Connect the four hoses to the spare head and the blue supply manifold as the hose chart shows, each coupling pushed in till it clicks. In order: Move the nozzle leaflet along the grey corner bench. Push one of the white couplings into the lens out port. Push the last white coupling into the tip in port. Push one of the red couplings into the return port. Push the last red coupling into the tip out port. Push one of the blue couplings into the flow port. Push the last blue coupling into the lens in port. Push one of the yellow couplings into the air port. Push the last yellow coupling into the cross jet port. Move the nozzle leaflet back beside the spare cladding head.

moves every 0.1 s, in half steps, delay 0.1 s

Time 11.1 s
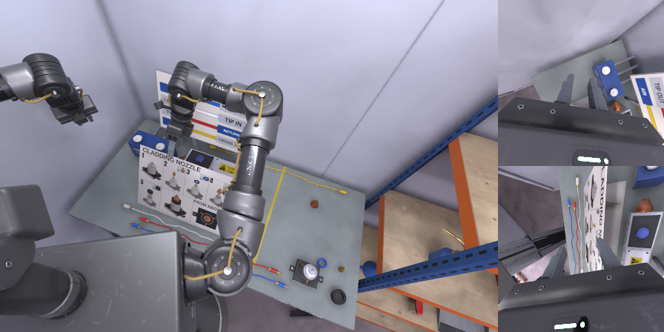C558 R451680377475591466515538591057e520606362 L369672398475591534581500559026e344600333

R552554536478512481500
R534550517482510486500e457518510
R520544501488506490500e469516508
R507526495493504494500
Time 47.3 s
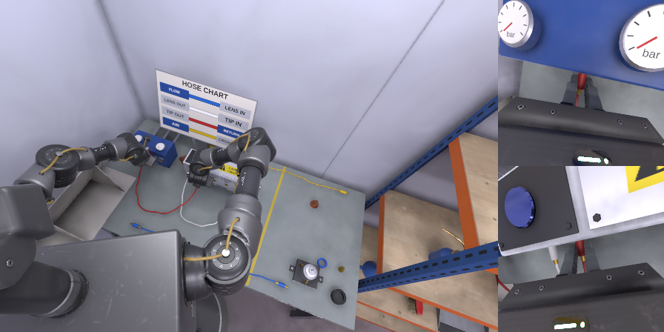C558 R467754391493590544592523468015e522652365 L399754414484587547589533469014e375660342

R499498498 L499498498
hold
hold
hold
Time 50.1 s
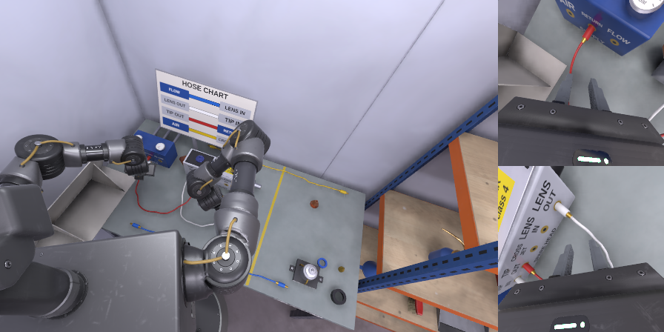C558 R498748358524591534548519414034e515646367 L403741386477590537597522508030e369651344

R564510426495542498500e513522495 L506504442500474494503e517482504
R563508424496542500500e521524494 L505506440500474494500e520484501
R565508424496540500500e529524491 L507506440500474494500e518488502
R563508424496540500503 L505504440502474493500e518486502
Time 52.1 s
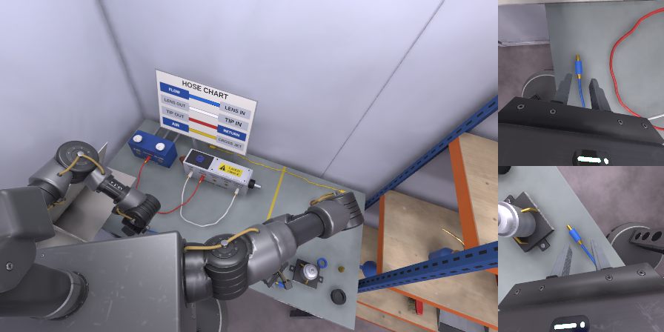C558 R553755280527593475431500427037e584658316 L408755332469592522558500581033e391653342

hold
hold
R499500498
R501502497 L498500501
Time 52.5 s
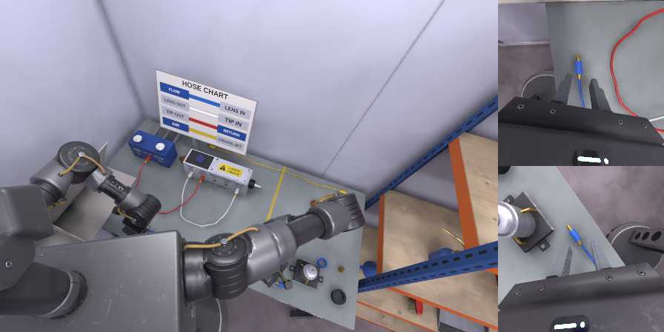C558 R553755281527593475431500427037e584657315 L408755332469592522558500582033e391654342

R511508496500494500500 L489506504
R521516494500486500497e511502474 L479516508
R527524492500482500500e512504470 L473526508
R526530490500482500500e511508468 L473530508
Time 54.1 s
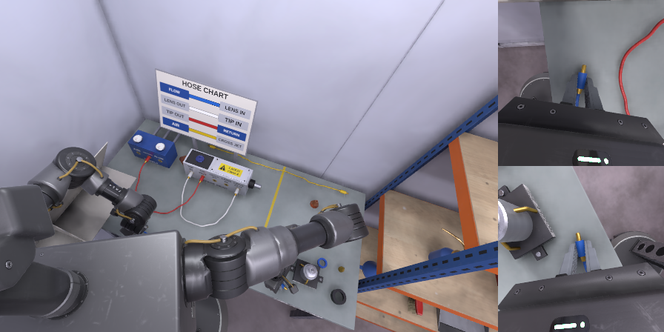C558 R559765278531593478442500418015e587661308 L402765334469592522558500582015e386660341

hold
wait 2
R504482509501494502500 L500482506500504500500
R505464519503486501500 L504464516500508500500
R505452536503476501500 L507450529498516501500
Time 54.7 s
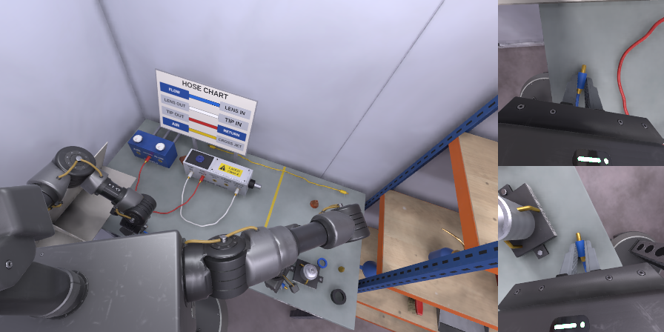C558 R560763280531593479444500417015e587660308 L402763335469592523559500581015e386659342

R503454548505468502500 L511452541496522501500
R502460561505462502500 L514456553496526501500
R501466568505460502500 L515462556499528503500
R497470576505458502500 L516466563499528503500
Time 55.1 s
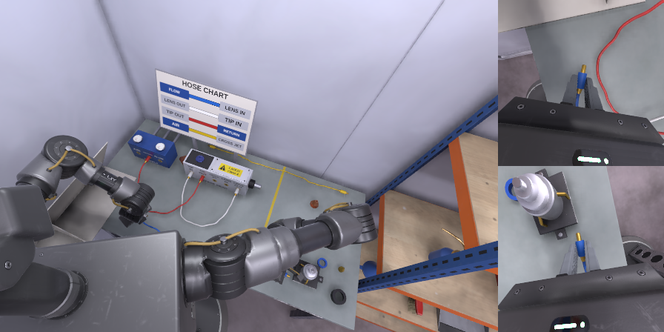C558 R560754289532594489464502407015e589654306 L405754343472593525571502571015e384650344

R492472578505460502500 L516468564499528503500
R481476580504460500500 L514470565499528503500
R471478582504460500500 L512472564499528503500
R461484583504460500500e468504566 L510476565499528503500e478486504
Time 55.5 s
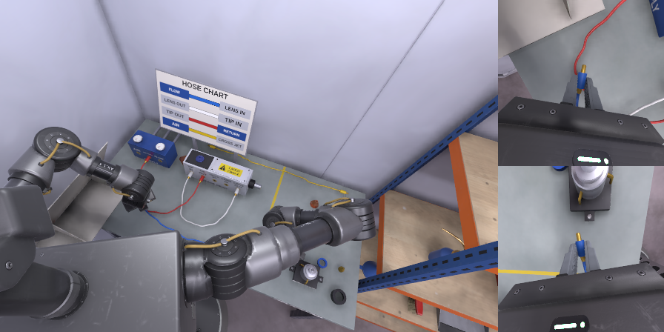C558 R558749305532595501492504400015e589651309 L408747356475592529583505556015e383642345

R453490584503460501500e457498583 L508482565497528503500e477494500
R444496588504458500500e445496596 L508490565497528503500
R439502586504458499500e438504595 L508494565499528503500e488500502
R434506583504460499500e431502593 L506496560500528504500e484510502
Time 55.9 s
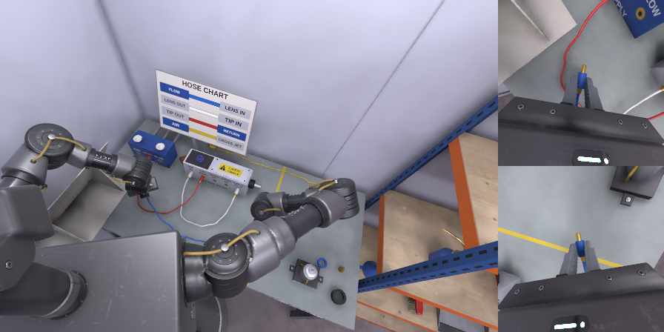C558 R548747322530595512520507402015e581652324 L410744369479592532592508539015e379640345

R430506580504460500500e429496583 L504498556500530504500e478520498
R425502578506460500500e432498573 L503500552500530504500e479518502
R424498574506460500500e437504559 L502502549500528504500
R421496573506460500500e442504550 L501500547501528504500
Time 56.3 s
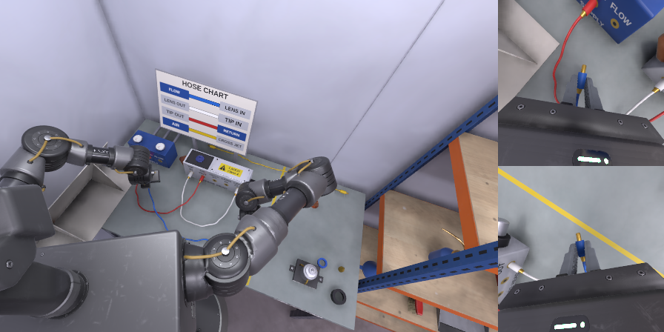C558 R534748338525594523546509412015e567652341 L411744380482592535597511519015e376643345

R420496571507460502500 L501498542501528504500
R418492570507460502500 L501498540501530504500
R418490566507460502500 L499500537500528504500e485502499
R419490563507460502500 L497502536500528504500e482514498
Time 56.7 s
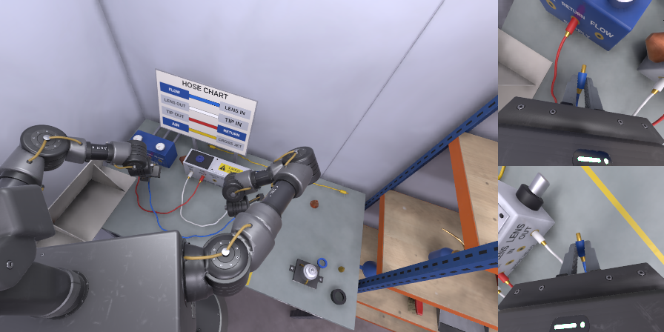C558 R520747351518593532566512426015e556652350 L411744388486592538599514503015e375642345

R419496561505460502500 L496506534501528502500
R422506560505460502500 L498516533501528504500
R428518558504460505500 L499528530501528504500e495526498
R441528548504464505500 L502534527501524504500e492538495
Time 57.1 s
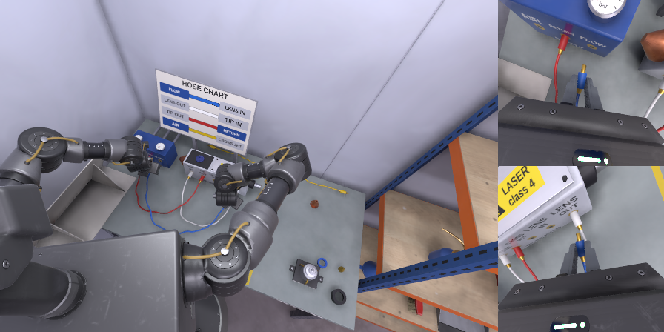C558 R502747365507592540585515450015e550653353 L410746396492591540597517481015e373644345

R456532541502470506500 L501534525501520502500
R471528530501480504500 L501530519501514502500
R484524521501488504500 L501524513
R495514508501494502500 L502514506502504499500
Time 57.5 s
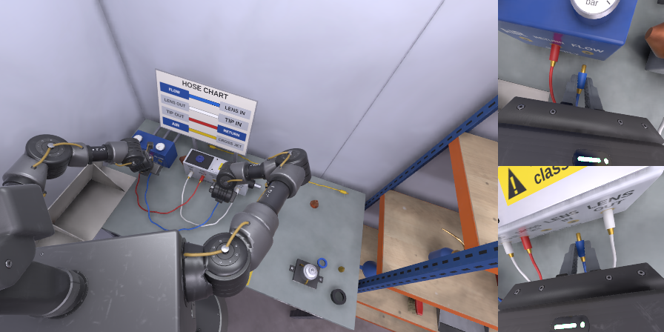C558 R494752372498591541592518466015e552657351 L410752400495591541593519470015e373651344

L501504502
hold
hold
hold
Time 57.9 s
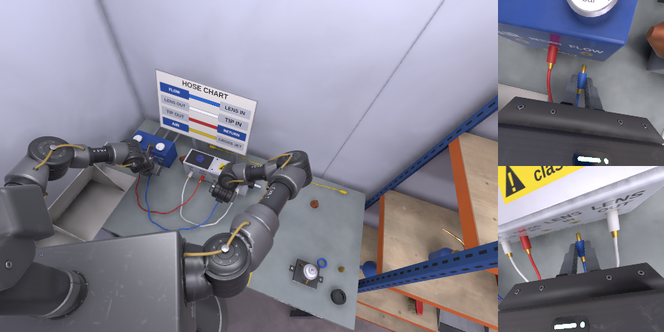C558 R494754373496591541593519468015e552659351 L410754401496591542593519468015e373653344

R500500506 L501500508
R503500514 L503500514e508512499
R505500519 L506500517e507518497
R506500517 L506500515e510516498
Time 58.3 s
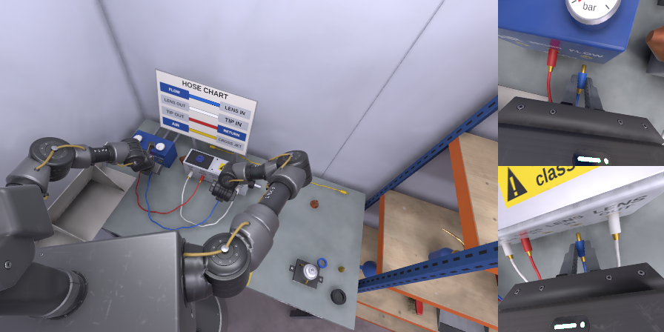C558 R494754375496591541593519468015e552658351 L411754403496591542593519468015e374653344

R504498516 L506500515e512510498
R502498512 L505498513
R504500511 L504498511
R505500513 L505500513
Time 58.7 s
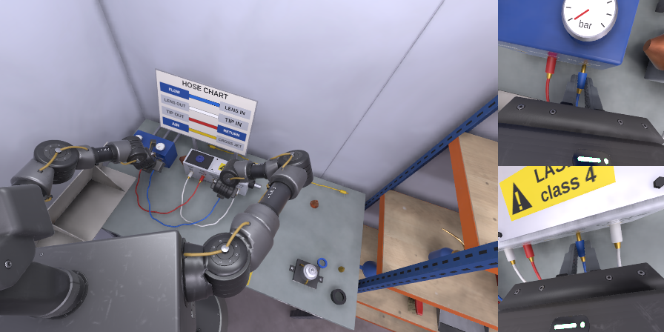C558 R495754378496591541593519468015e553658350 L412754405496591542593519468015e376656343

R506500517 L506500515
R508498521 L506498521
R508500527 L508498527
R509500529 L509498529
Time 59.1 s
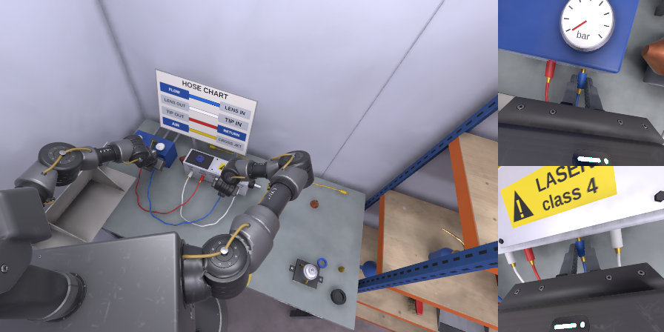C558 R496754380495592540593519468015e554657350 L412754407496591541593518468015e379657343

R510500532 L510500531e519514495
R511500534 L511500534e515516494
R511500534
L507500525
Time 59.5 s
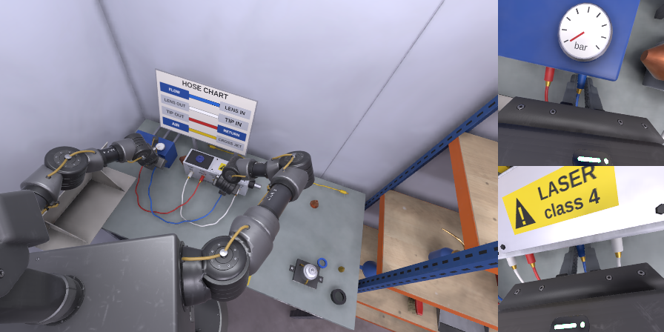C558 R496754381495592539593518469015e554657350 L413754409495592540593519468015e383659342

R505500518 L505500518
R501500508 L500500506
R500500500 L499500498
R497500493 L497498493
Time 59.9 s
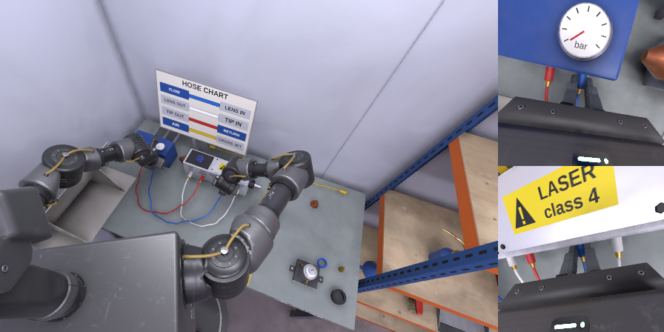C558 R496754381495592540593518468015e554657350 L413754409496591541593519468015e381659342

R497500493 L496498491
hold
R497498493
hold
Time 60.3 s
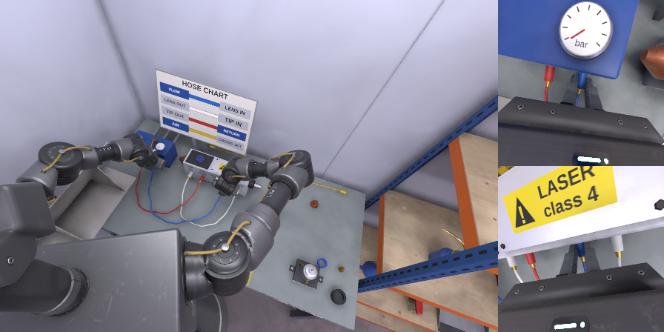C558 R496754381496591541593519468015e554658350 L413754409496591542593519468015e378658343

L496498491
R499498496500500500500 L499498496500500500500
hold
hold
